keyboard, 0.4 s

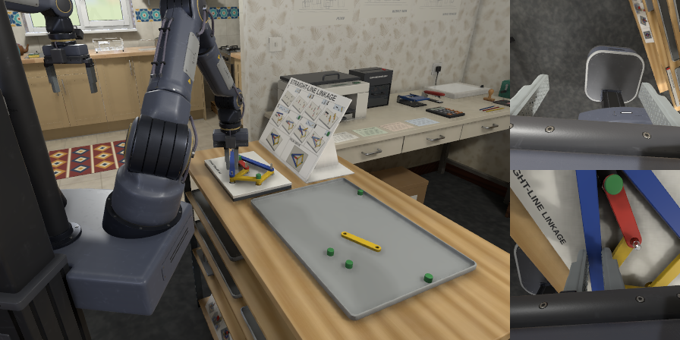R -85 477 1056, 0 100 -1, 100 0 4, 15. L -534 209 1033, 0 100 0, 99 0 -14, 110. Base. Camera 536, -1 42 91, 100 2 0

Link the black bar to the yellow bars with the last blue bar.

R> d1 f1 z15
